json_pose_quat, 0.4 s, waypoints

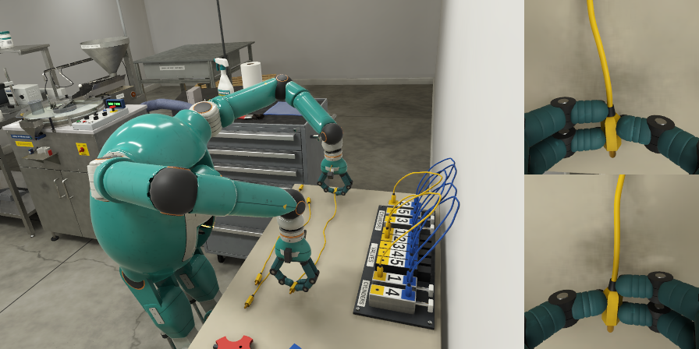R 476 -164 30, 1 -8 -100, 100 1 1, 6, tips 0 -12 128, 12 11 130, -12 11 130. L 465 347 30, 1 7 -100, -100 -1 -2, 6, tips 0 12 128, 12 -11 130, -12 -11 130. Base. Camera 763 -923 737, -38 82 -43, 92 37 -10
{"right": {"position": [0.476, -0.164, 0.030], "rotation": [0.032, 0.702, 0.711, -0.023], "gripper": 0.006, "thumb": [0.000, -0.012, 0.128], "index": [0.012, 0.011, 0.130], "middle": [-0.012, 0.011, 0.130]}, "left": {"position": [0.465, 0.347, 0.030], "rotation": [0.032, -0.712, 0.701, 0.021], "gripper": 0.006, "thumb": [0.000, 0.012, 0.128], "index": [0.012, -0.011, 0.130], "middle": [-0.012, -0.011, 0.130]}, "base": [0.000, 0.000, 0.000]}

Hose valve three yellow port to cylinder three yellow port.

{"right": {"position": [0.475, -0.162, 0.033], "rotation": [0.032, 0.702, 0.711, -0.024], "gripper": 0.000, "thumb": [0.000, 0.002, 0.119], "index": [0.012, -0.001, 0.123], "middle": [-0.012, -0.002, 0.123]}, "left": {"position": [0.465, 0.345, 0.033], "rotation": [0.031, -0.712, 0.701, 0.022], "gripper": 0.000, "thumb": [0.000, -0.002, 0.119], "index": [0.012, 0.002, 0.123], "middle": [-0.012, 0.002, 0.122]}}
